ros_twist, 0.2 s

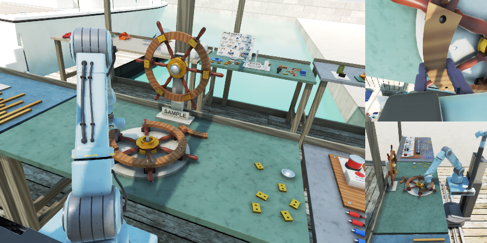R 475 270 71, 0 1 -100, 49 -87 -1, 35. Base. Camera -251 -288 651, 84 26 -48, 34 -94 8

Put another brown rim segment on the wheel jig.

twist: {linear: {x: 0.000, y: 0.000, z: -0.009}, angular: {x: 0.00, y: 0.00, z: 0.00}}
gripper: {position: 0.000}
cmd_vel: {linear: {x: 0.000, y: 0.000}, angular: {z: 0.00}}
